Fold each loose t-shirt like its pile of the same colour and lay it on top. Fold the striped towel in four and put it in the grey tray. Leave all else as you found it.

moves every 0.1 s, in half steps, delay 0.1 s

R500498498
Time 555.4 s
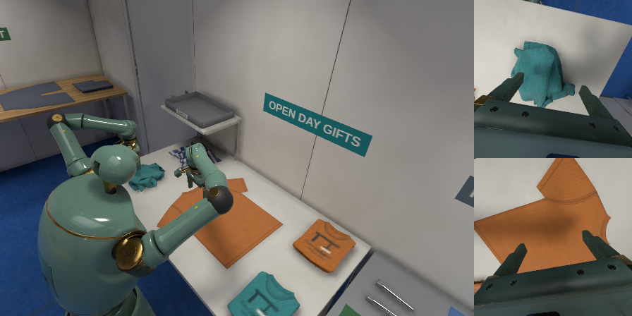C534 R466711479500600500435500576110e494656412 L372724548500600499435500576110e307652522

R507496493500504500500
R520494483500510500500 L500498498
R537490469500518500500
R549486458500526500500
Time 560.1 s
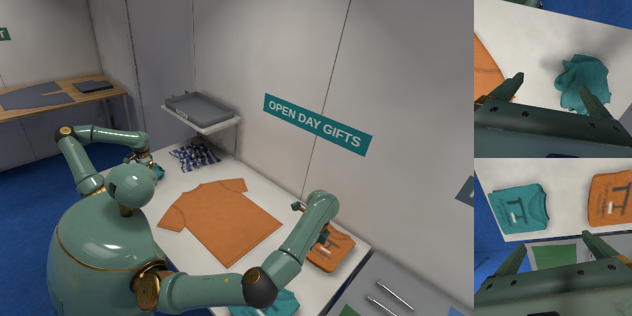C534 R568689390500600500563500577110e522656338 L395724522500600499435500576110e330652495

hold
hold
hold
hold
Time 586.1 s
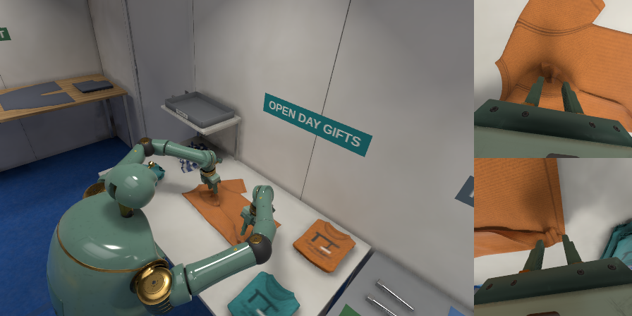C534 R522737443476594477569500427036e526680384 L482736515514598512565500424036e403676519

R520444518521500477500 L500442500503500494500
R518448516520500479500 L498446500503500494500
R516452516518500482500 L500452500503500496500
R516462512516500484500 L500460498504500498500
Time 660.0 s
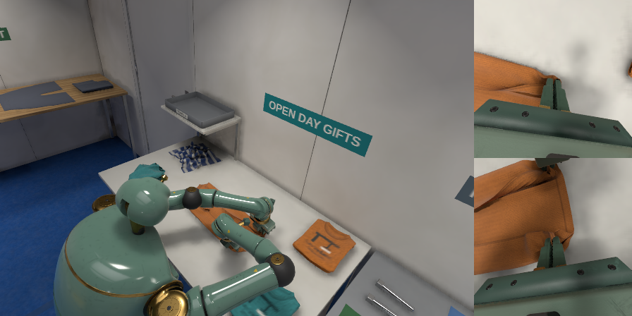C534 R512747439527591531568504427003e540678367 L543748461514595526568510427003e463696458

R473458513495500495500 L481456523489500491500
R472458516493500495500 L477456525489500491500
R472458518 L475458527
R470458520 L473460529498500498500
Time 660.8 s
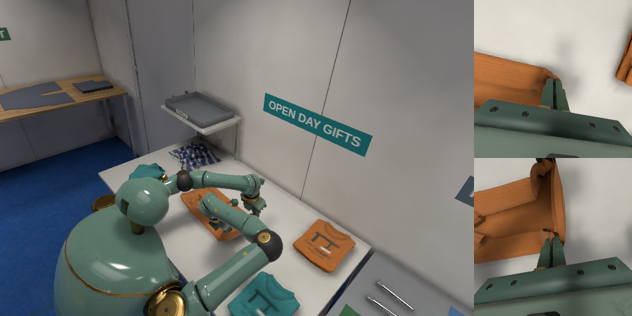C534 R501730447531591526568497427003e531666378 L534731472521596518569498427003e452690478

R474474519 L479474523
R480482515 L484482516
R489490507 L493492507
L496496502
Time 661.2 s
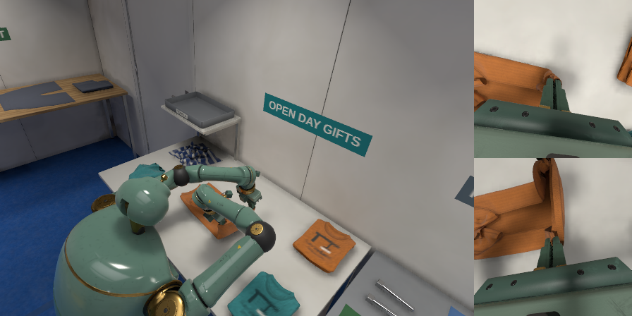C534 R495725451531591526568497427003e526663383 L529726477521596518569498427003e448687483

hold
hold
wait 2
B500502500
B500509500
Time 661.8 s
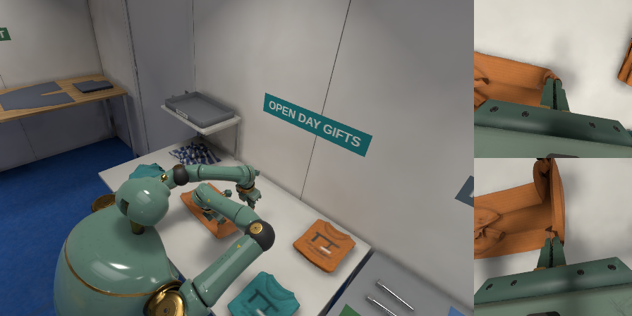C534 R495724451531591526568498427003e526663383 L529725478521596518569498427003e448687483

B500521500
B500534500
B500546499
B500554499
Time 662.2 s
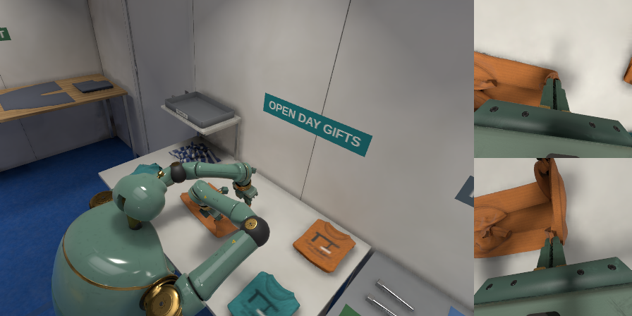C534 R490724458531591527568498427003e520663390 L523725484521596518569499427003e443687489

B500559499
B500560499
B500559499
B500554500
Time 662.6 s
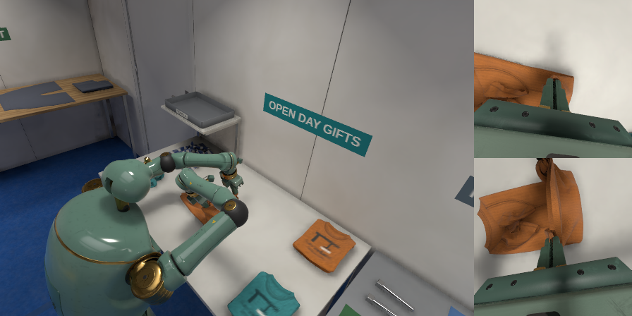C534 R474724476531591526568498427003e504663408 L508725502521596518569498427003e427687508

B500547500
B500536500
B500523500
hold
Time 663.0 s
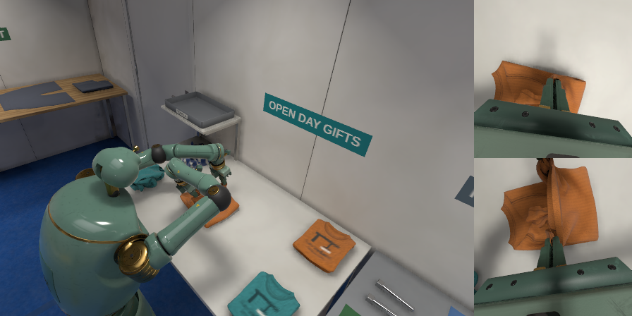C534 R461724492532591526568497427003e492663423 L495725518521596517568498427003e414687523

hold
hold
hold
hold
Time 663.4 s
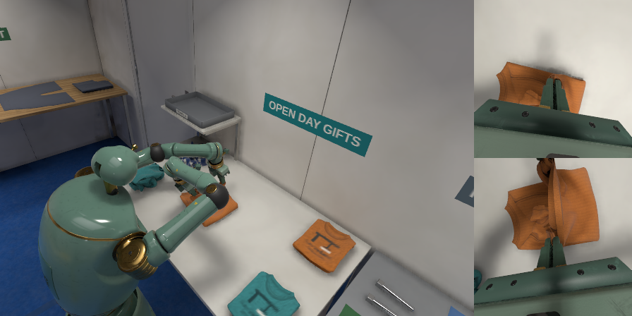C534 R460724493531591526568498427003e490663425 L494725519521596518568499427003e413687525

hold
hold
R495504505498500498500 L495504505498500498500
R489510509493500495500 L487510510493500495500
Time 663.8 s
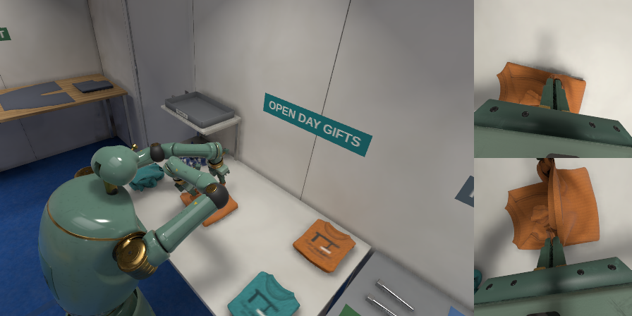C534 R460724493531591526568498427003e490663425 L494725519521596518569498427003e413687525

R482518516491500493500 L482518516489500491500
R478522521489500491500 L479522523487500490500
R474526521487500492500 L475526525485500490500
R473528524485500492500 L473528526485500490500
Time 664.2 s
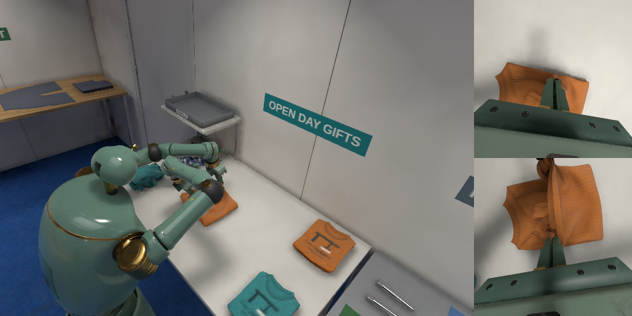C534 R457728496536591520568490427003e484664432 L490729522526596511568490428003e407692531

R473528526485500490500 L473528526482500488500
R473528526487500490500 L473528526482502488500
R475526523487500490500 L473526526485502490500
R478522519489500491500 L477524523487500490500
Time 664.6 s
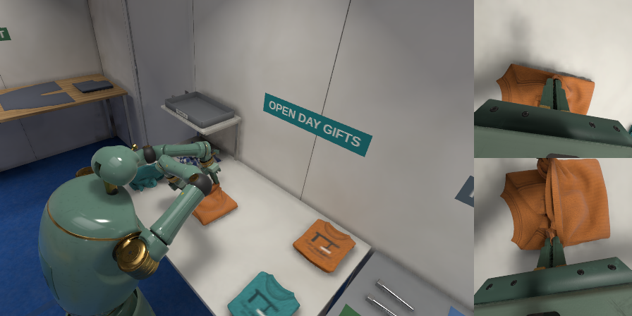C534 R451734502542590510566477429003e473666442 L485736528534594499566475429003e397700538

R482518514491500493500 L482518516489500491500
R485514512493500495500 L485514512491500495500
hold
L496500500498500498500
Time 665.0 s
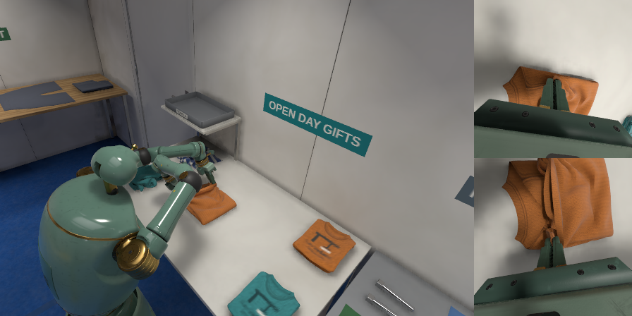C534 R448739506547588503565468431003e464669448 L481740532539592491565466432003e389706542

R500498498 L500498498
hold
hold
hold
R496502502500500502500 L496500502498500498500
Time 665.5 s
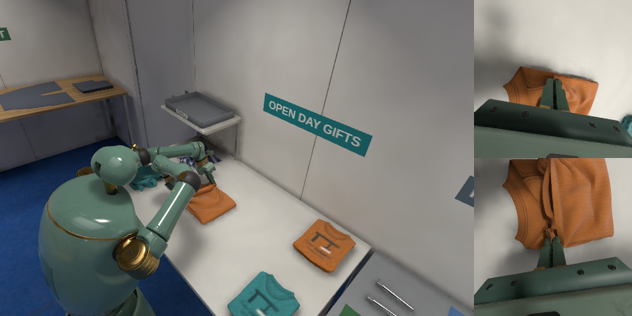C534 R447739506547588503565468431003e463669448 L480740532540591490564465432003e388707542

R495504509504500503500 L493504507496500497500
R494506513507500507500 L487508512493502495500
R492508515511500509500 L484508514491502493500
R490510517511500511500 L482510516491500491500
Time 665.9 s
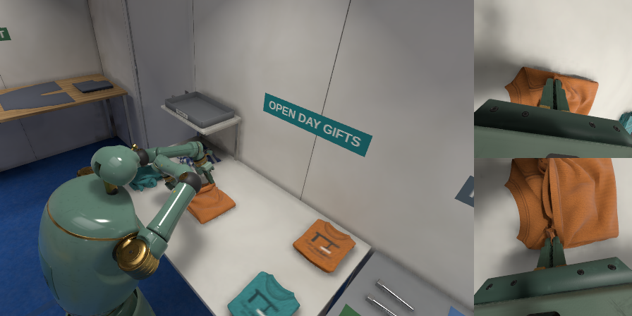C534 R446740508543590506566473430003e464670449 L479741534542590487563460433003e386708543

R488510518511500509500 L484510514491500491500
R492508513509500507500 L487508512493500493500
R493506509507500505500 L491504509496500497500
R497502504504500503500 L495502505498500498500
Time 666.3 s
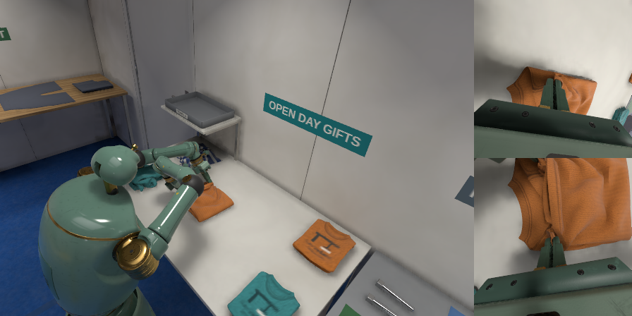C534 R444742511538592513567482428003e466673448 L476744537547586482561453436003e380712544

hold
hold
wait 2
R498498500500500500515 L498498500500500500514
R496498502500500500520 L494496503500500500520
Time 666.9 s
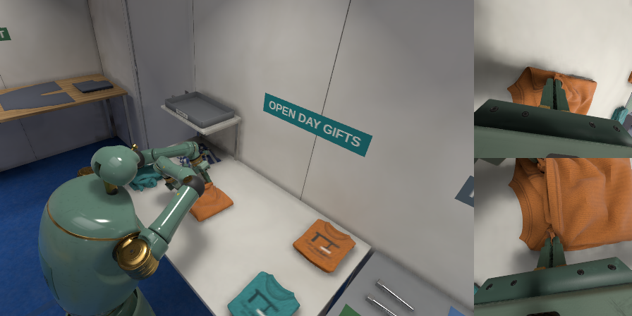C534 R444743512537592514567484428003e467674448 L475744538548586481560452436003e379713544

R495496505 L493496505
R495496505500500500511 L495496505500500500511
R495496505 L495496505
L495496505
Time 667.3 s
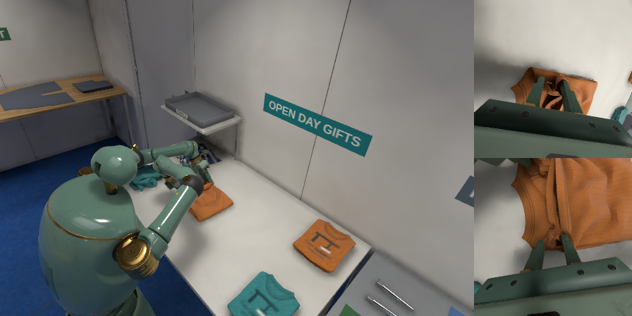C534 R443742513537592514567484428034e466674449 L474743539547586481561452436034e378712545

R496498500
R498498500
hold
hold
hold
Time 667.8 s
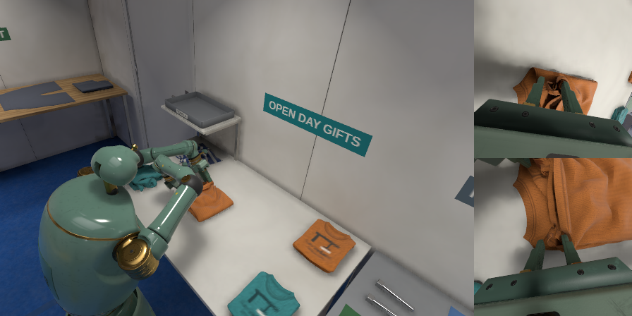C534 R443742514537592514567484428034e465674449 L474743539547586481561452436034e377712545

hold
R500480498502500500500 L496480502504500503500
R500458500504500501500 L491460507509500507500
R498440500504500503500 L489442509513500510500
R498436498505500505504 L491438507516500514504
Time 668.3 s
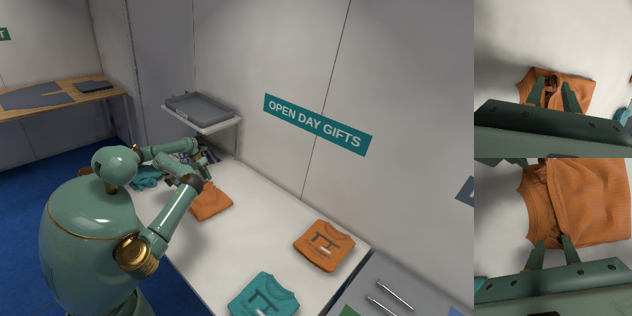C534 R443736514536592516568486428034e466672448 L473738541545588485562457434034e378709545

R500452498507500505500 L495452505518500514500
R503478496507500505500 L500476498518500514500
R509494489504500503500 L507490489516500512500
R518498480504500503500 L516494480513500510500
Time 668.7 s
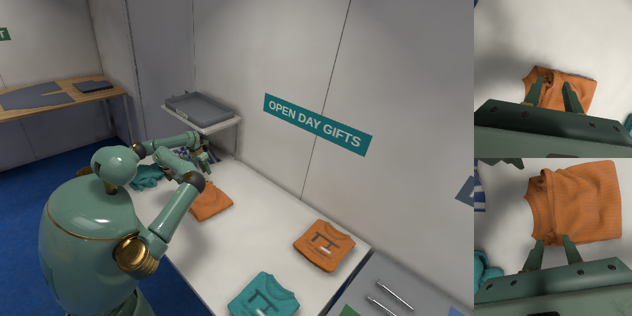C534 R443728513533592520568491427038e468667445 L472730541536593496565472430038e383700545

R524498469507500505500 L524494469513500510500
R533498458507500505505 L533496460515498510505
R542500448505500505500 L542496448515498510500
R547500442504500503500 L549496438515500510500
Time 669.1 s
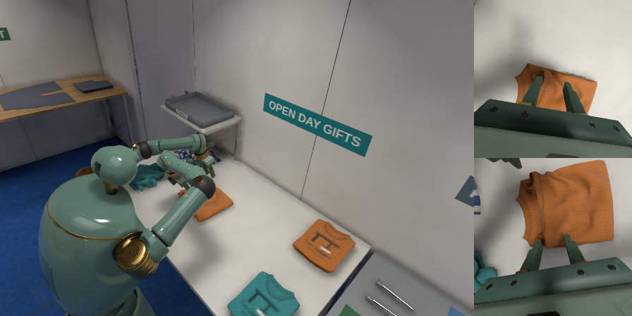C534 R449728506529593524568497427043e478666439 L478729534528596506568485428043e392695542

R554500435504500503500 L556496429513500508500
R559500426504500503500 L563498420513500508500
R561500424504500503500 L566500415513500508500
R561500426502500504504 L564498418513500508500
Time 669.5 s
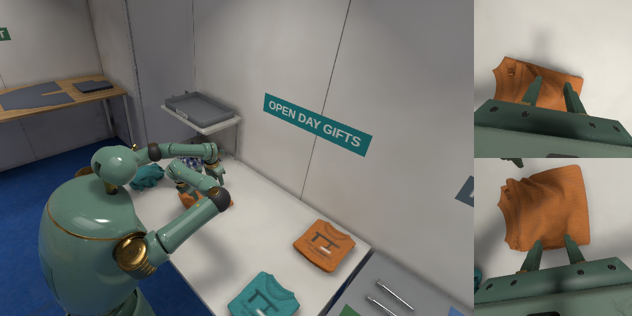C534 R461728491527592528569502427043e492667424 L491729519521596516568497427043e408690530

R551502437502502504500 L554498431511500507500
R537502453500502502497 L542498446506500503500
R519500473 L523498471504500501500
R507498491500500500500
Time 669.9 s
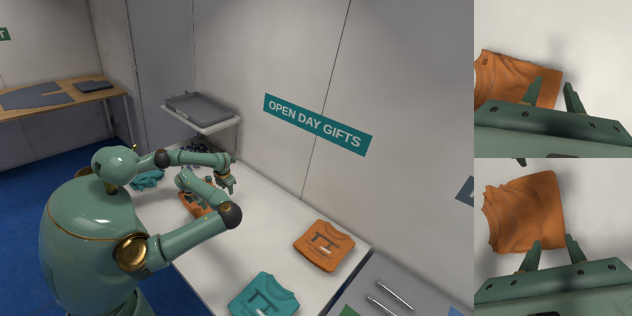C534 R471729480525592530568505427044e502668408 L501729505517596522568505427043e422687512

hold
hold
L500500498
hold
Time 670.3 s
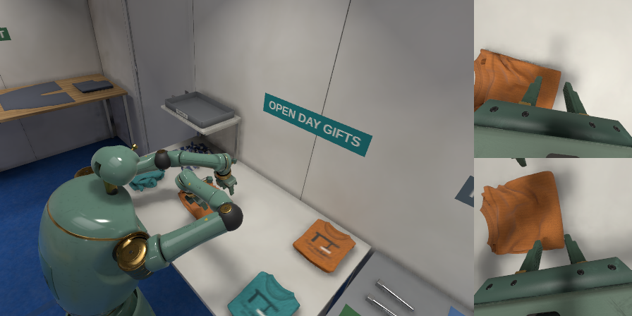C534 R471728479524592530568505427044e503668406 L502729505517596523568506427043e423687510

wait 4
R498498500 L498498500
hold
hold
hold
B501499500
L498498500 B504495500
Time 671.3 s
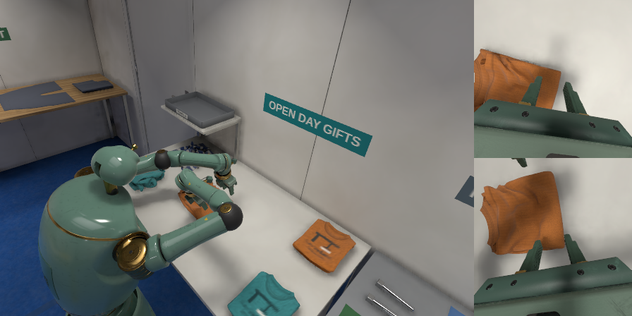C534 R471728479525592530568505427044e502668406 L502729505517596523568506427043e423687510

L500498500 B508489500
B512483500
B514481500
B513481501
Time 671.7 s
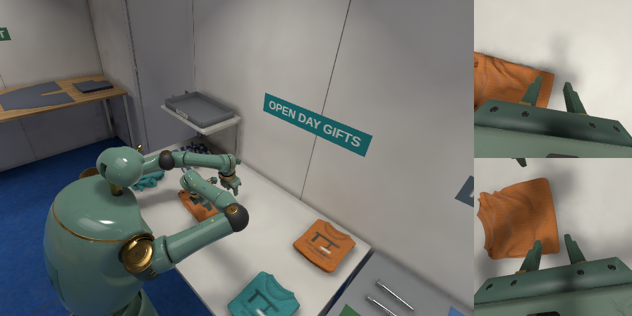C534 R478728478525592530568505427044e508668405 L508728504517596523568506427043e428687509

B511484501
B508489500
hold
hold
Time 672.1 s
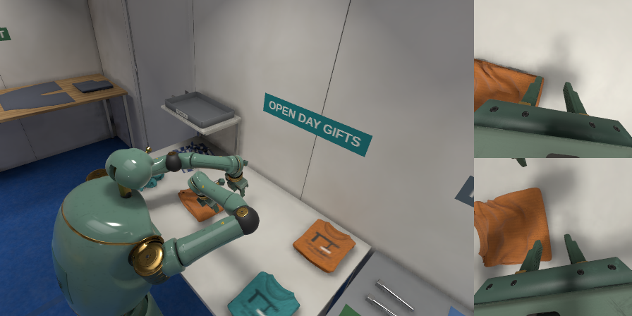C534 R485728476524592530568505427044e515668403 L515729502517596523568506427043e436687507

hold
hold
hold
hold
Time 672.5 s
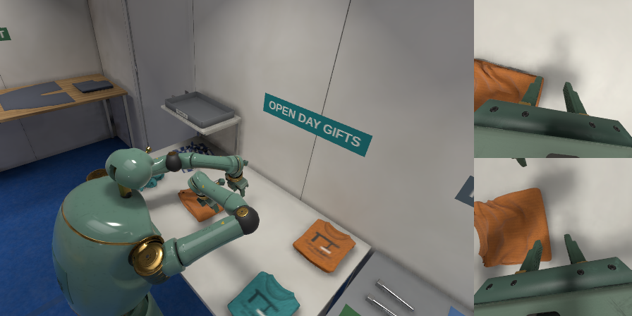C534 R485728476524592530568505427044e516668403 L515729502517596523568506427043e437687507

hold
R492506499496500502500 L492506501496500502500
R482514500491502507503 L484514502491502507500
R470524504484502514500 L472524503485504510500
R460530505478502517495 L464532504482504514500
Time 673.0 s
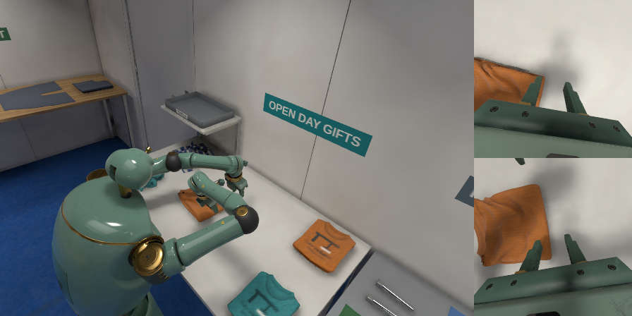C534 R483730476522594527568505426048e515669405 L513730502514597520568505427043e436688508

R456534505476504519500 L461538507480504517500
R458534503478504519500 L463536507480504515500
R466526502484502514500 L470528504483502512500
R476516501487502510500 L478516503487502510500
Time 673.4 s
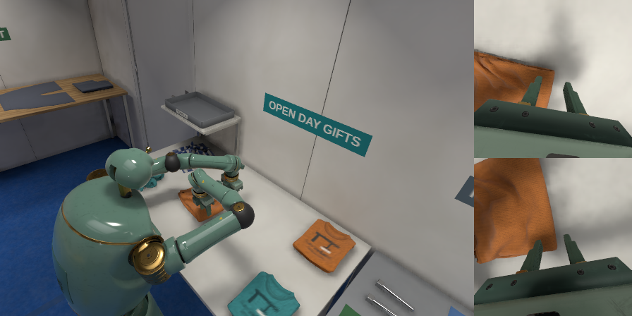C534 R474737477510599510565501424043e513674414 L506738504505600506565501424043e433693513

R488508499 L488508499
L496502500
hold
hold
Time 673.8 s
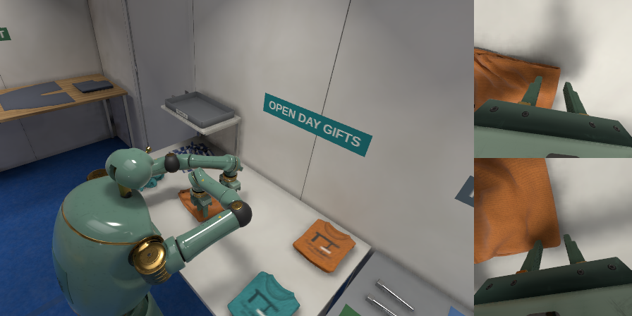C534 R471739478506600504565500424043e511676417 L503740504500600500565500424043e432694515

hold
hold
R500498498 L500498498
R502500498
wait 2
